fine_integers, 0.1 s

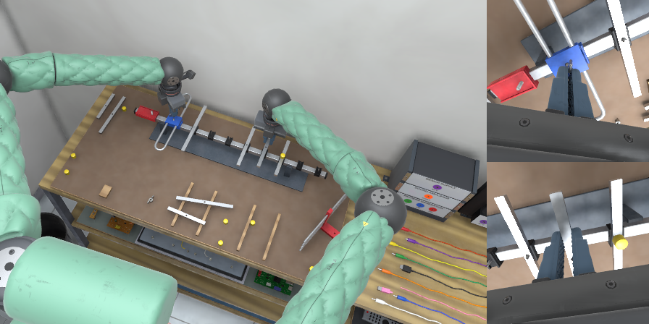R 888 81 147, 0 0 -100, 18 -98 0, 11. L 800 415 164, 0 0 -100, -48 -88 0, 3. Camera 48 -202 1455, 47 20 -86, 50 -86 7
88810,8091,14653,31270,2911,38,1094,79990,41505,16392,-30415,7785,4,284

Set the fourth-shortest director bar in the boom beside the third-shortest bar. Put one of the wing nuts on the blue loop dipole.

88714,8266,14138,31275,2893,38,0,79768,41655,15704,-30415,7775,-5,15
